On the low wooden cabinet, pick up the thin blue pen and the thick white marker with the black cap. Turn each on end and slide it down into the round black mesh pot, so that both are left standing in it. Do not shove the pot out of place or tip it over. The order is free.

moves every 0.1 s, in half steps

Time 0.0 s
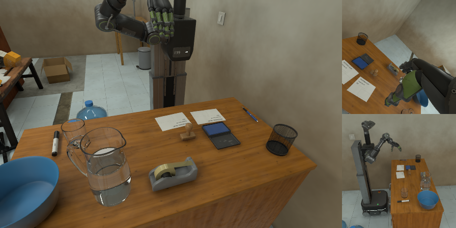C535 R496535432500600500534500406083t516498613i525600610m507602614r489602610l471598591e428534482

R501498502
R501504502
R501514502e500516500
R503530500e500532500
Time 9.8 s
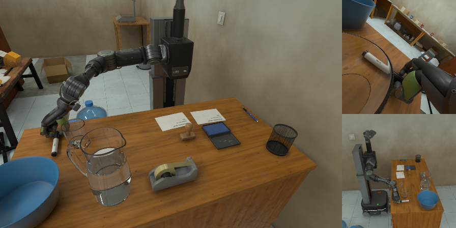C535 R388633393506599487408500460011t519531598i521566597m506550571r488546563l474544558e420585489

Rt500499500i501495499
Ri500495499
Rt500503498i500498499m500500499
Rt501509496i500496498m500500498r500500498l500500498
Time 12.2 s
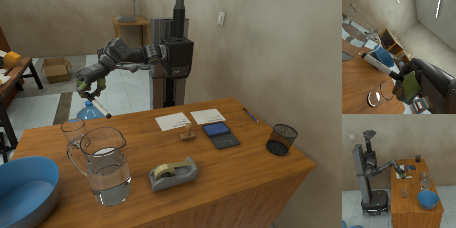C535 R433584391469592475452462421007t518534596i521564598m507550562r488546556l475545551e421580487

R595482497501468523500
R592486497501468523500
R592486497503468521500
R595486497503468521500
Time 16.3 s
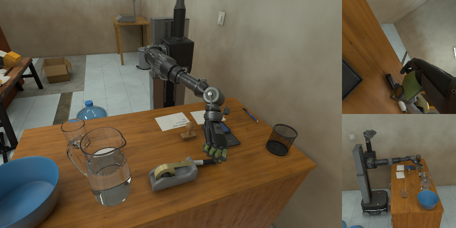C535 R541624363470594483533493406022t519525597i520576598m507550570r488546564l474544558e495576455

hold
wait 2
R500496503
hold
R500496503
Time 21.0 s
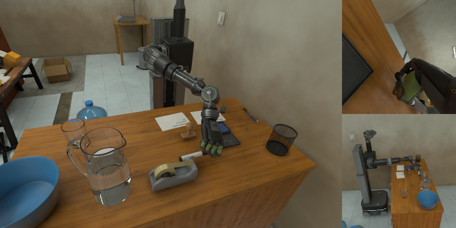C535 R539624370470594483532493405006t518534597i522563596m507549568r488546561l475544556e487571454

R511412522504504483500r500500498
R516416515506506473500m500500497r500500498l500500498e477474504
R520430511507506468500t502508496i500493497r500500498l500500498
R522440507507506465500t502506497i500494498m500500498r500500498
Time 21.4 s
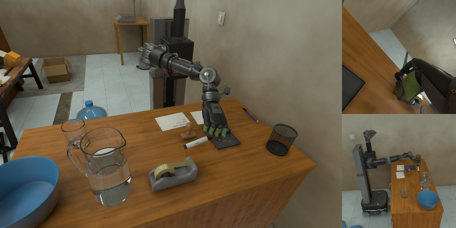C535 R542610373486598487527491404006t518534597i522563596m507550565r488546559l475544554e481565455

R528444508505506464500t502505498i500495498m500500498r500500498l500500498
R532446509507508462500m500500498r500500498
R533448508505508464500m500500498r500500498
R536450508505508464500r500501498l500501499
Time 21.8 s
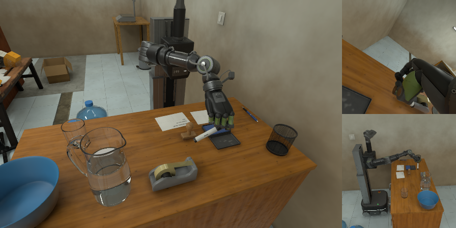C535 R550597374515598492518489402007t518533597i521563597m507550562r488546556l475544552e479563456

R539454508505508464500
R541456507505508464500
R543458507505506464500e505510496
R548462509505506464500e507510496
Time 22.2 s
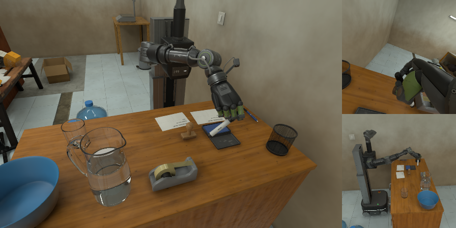C535 R559588375541591495510490401007t518533597i521563597m507550562r488547555l475545551e480563456

R549466508507508465500t501506497m500501499r499501500l500501500
R550468509505508464500t501505497
R553470509505506464500t501506497
R553474509505506464500
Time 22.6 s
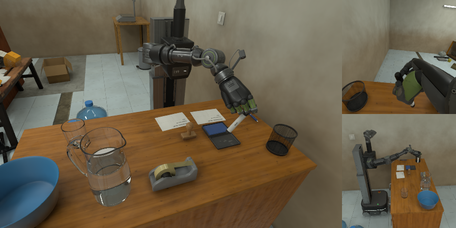C535 R569582377560580496503492400007t518534597i521563597m507551561r488548555l474546551e482564456

R553476509505508464500
R556478510505508464500
R557480511505508464500t502505497
R557484511505508464500
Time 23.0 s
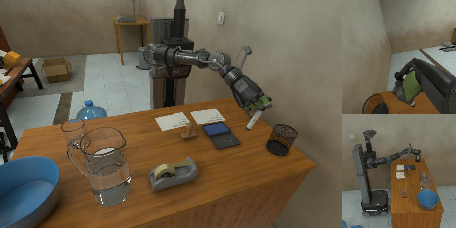C535 R583577378581559495495498400007t518534597i521563597m507551561r487548555l474546551e486565456

R559486513505506464500e526516499
R559488513505506464500e530518501
R560492511505508464500e534518505
R561496513505508464500
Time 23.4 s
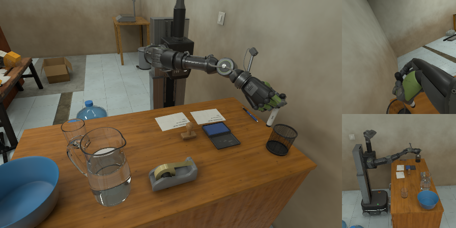C535 R596575380593536493491504401007t518534597i521563597m507551561r487548555l474546551e492568456

R564498516505508466500t501506497
R558500515504506478500
R550502515501502489500t501507496i501494497
R529500509t502506497i501495498
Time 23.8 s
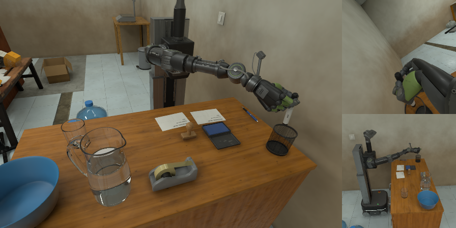C535 R606575383597523491489508401007t518534597i521563597m507551561r487548555l474546551e503571459

R510498505
hold
Rt501505497
hold
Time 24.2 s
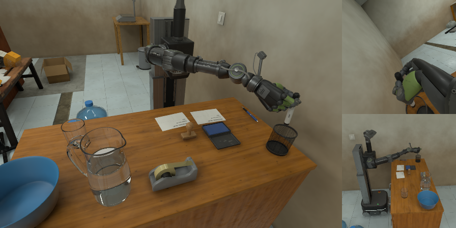C535 R607575383597523491489507401007t518534597i521563597m507551561r487548555l474546551e504571460

hold
R503522500500500503500
R505548496497500505500
R506568498495500507500
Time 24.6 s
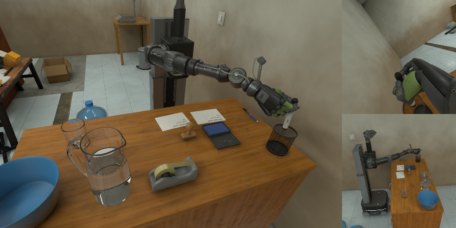C535 R608581382596525490489506401007t518534597i521563597m507551561r487548555l474546551e505573460

R504574502497500505500
R502578506
R501574504498500501500
R500562503
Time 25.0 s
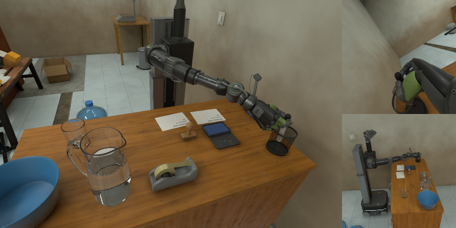C535 R609597383596527490489504401007t518534597i521563597m507551561r487548555l474546551e506580459

R500548503i501496498
R500532503
R500524503
R500512503
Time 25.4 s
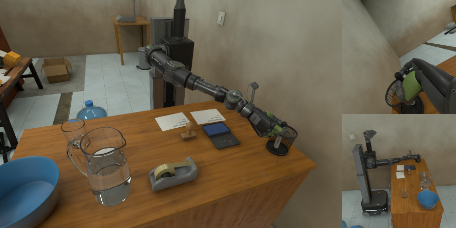C535 R609604383596527490489504401007t518534597i522563597m507551561r487548555l474546551e506585460

hold
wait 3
R498500501t501503498i500498499
R496500501t500499500i500499500
R494500500i500501500
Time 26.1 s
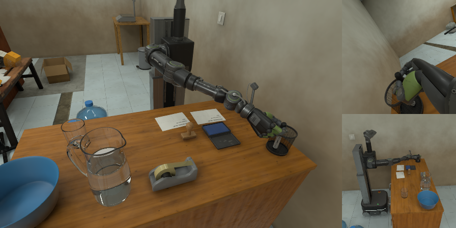C535 R608605383596527490489504401007t518534597i522564597m507551561r487548555l474546551e506586460

Rt500498500i500501500
R497498503t500498500i500502500
R497498503t500497501i500503500
Rt500492501i499509501m500499504r500499502l500500501
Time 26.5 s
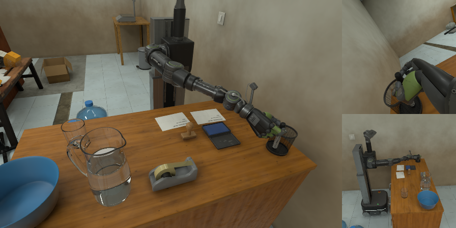C535 R608605382596527490489504401011t518531597i522566597m507551561r487548555l474546551e505585459

Rt500494501m500499506r500500503l501498503
Rt501498499m500500507r500499505l500499504
Rt501501499i499502500r500500503l500499502
Rm500500504r501498504l500500501
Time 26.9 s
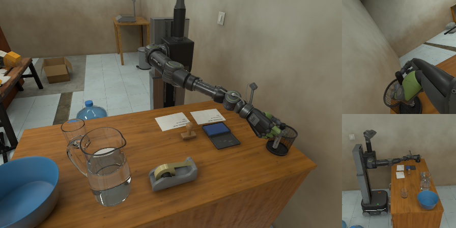C535 R608605382596527490489504401019t518526598i521574598m507550567r488547559l475544554e505585459

Rl500500501
Rr500499503
Rl500500503
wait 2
R491480505
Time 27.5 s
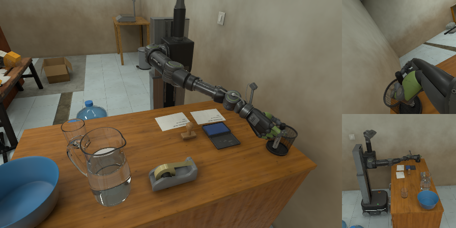C535 R608605382596527490489504401018t519527597i520574598m507550570r488546563l474544557e505585459

R484460512498500501500
R479442521497506508500
R481440533493510519500m500500501
R486448536491508529500
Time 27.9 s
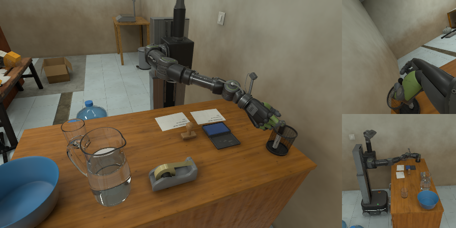C535 R604595386593532486484501401018t519527597i520574598m507550570r488546563l474544558e497578456

R492460533489504536500
R498470534487500537500
R500476537487494537500e499464508
R500478540489486536500e495470507
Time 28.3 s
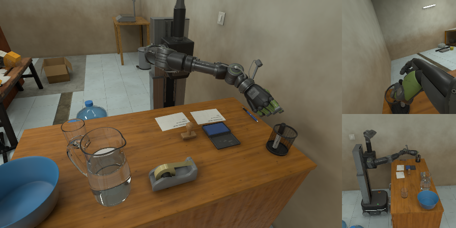C535 R602589393582554481485488402018t519527597i520574598m507550571r488546563l474544558e496568457

R500480543490482535500e494474505
R501484544492480533500e495474507
R504488544494476529500
R507492547494472529500
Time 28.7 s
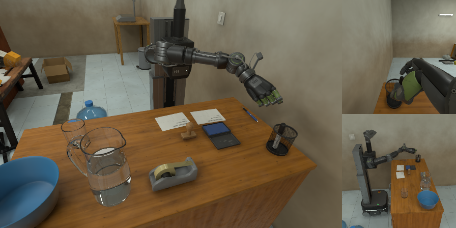C535 R602586402569571489504481402018t519527597i520574598m507550571r488546563l474544558e495562459

R507496544494472527500
R507502544494470524500
R508508543494468524500
R508510540494468524500
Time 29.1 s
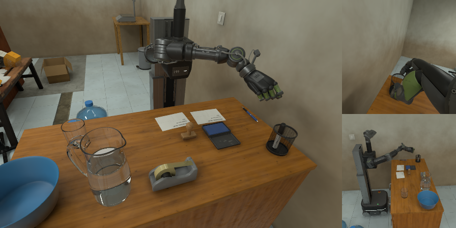C535 R603587411557582499528479406018t519527597i520574598m507550571r488546563l474544558e495561459

R510512542496468522500
R508516540494466521500
R509520537493466519500
R509522535493466517500
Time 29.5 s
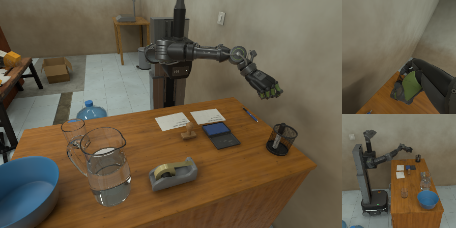C535 R605591419543590507552482417018t519527597i520574598m507550571r488546563l474544558e496562459

R510524533493464517500e513524497
R509526532493464517500e516526497
R508530530493464517500e517524498
R508530528492464515500
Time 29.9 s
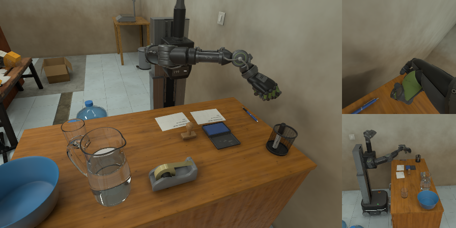C535 R606596425531594512571485432018t519527597i520574598m507550571r488546563l474544558e499566459

R508532525491464514500
R507532523491466514500
R506534522489466515500
R504536520488464513500
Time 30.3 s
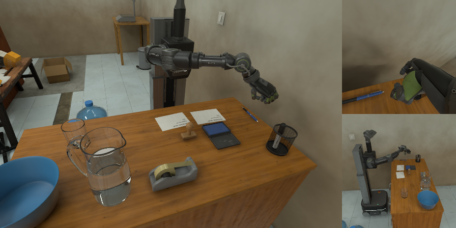C535 R607604430516598511589491456018t519527597i520574598m507550571r488546563l474544558e504570460

R506536519488464513500
R504536517486464512500
R503536516486464512500
R503538513486466512500
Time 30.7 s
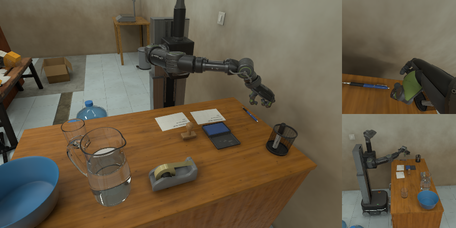C535 R608612433505600505598496481018t519527597i520574598m507550571r488546563l474544558e509574462

R503540513486466512500
R502542511485466510500
R502544509485468507500
R501550507490480506500
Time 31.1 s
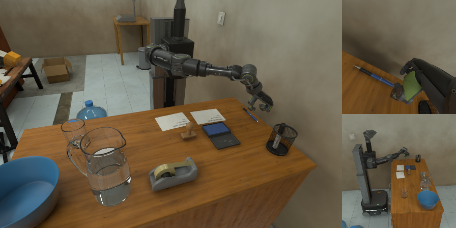C535 R609621435498600495600503506018t519527597i520574598m507550571r488546563l474544558e515578465

R501550504
R498532501
hold
hold
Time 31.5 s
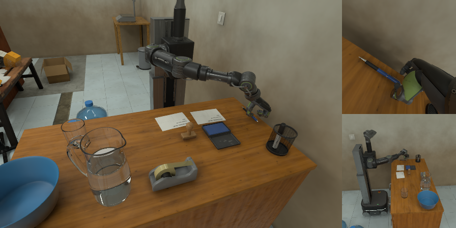C535 R609629435496600493600504509018t519527597i520574598m507550571r488546563l474544558e516581466

hold
Rt500502501i500497500
R503502500t500502500i500498500m500500499
R504506499500502500500t500500501i500499500m500501500
R503510500t500501499i500498499
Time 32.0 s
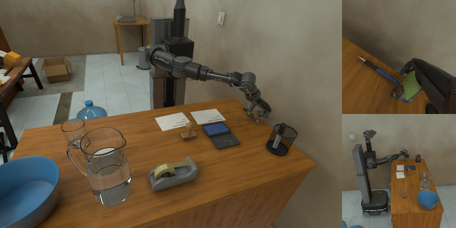C535 R609629435496600493600504508016t519528597i520572598m507550571r488546563l474544558e517582467

R500510500t500505498i501495498m500500499r500500499l500500499
R498510501t500502500i500499500m499500500r500500501l500500501
R500510503t500500501
R500510503t500499501m500500501r500500501
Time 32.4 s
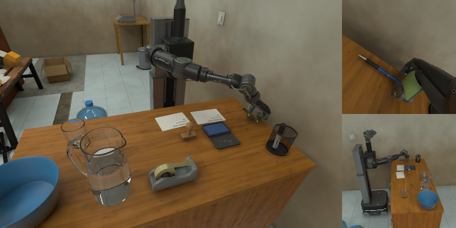C535 R609632435496600493600504508013t519531597i520570597m506550570r488546564l474544558e517583467

R498510501e498512501
R498510501
R500510500
R498498501
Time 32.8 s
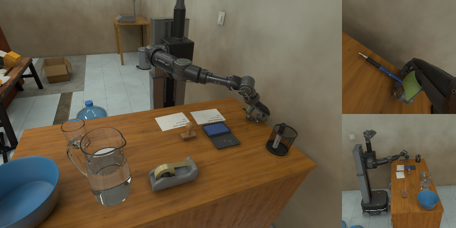C535 R609634435497600493600504508013t519530597i520570597m506550571r488546564l474544558e517584467

hold
hold
hold
hold
hold
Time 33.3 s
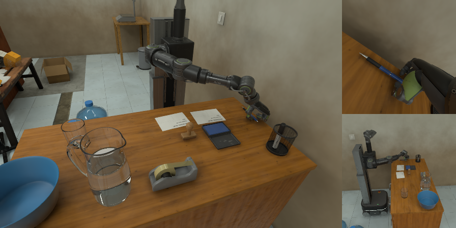C535 R609633435496600493600504508014t519530597i520571597m506550571r488546564l474544558e516584466

R501502502t500502500i500499500
R501506502t500505500i501495500
hold
R498506501498500501500i501496500
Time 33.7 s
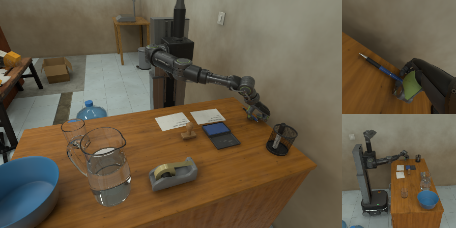C535 R609634435497600493600504508008t519534597i521567597m506550571r488546564l474544558e517584467

Ri501496500
Rt500501500i501496499
Rt500501500i500496499
R498504501t500502500i500496499
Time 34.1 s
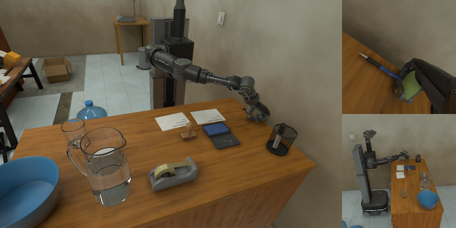C535 R609634435496600492600504508004t519536596i522563596m506550571r488546564l474544558e517584467

Ri500496500
Rt500498501i500500501
Rt500500499i500499500m500500499r500500499l500500499
R500502500t501503498i501497498m500499497r500500497l500500498
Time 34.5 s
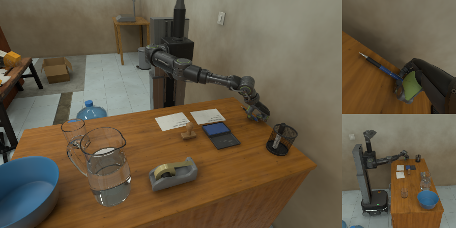C535 R609634435496600492600504508003t519536596i522561596m507550571r488546563l474544558e517584467

R498488501t501504498
R498470501l501500498
R500446500496500498500t500506498i500496498m500500497r500500498l501500498
R500432500490498498500m500500497r500500498
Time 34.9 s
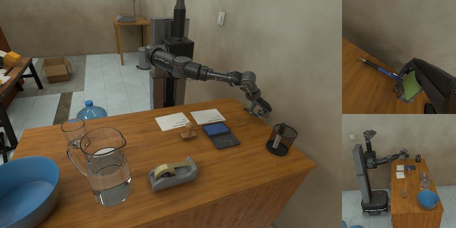C535 R609626434497599490600504508001t519537596i522560595m507549567r488546560l475544556e516581466

R500432500479494494500r500500498l500500498
R499440498471490491500t501505498i501495498m500500497r500500498l500500498
R497446497467486486500r500500498e456476474
R499452496468484485500m500500497r500500498l500500498
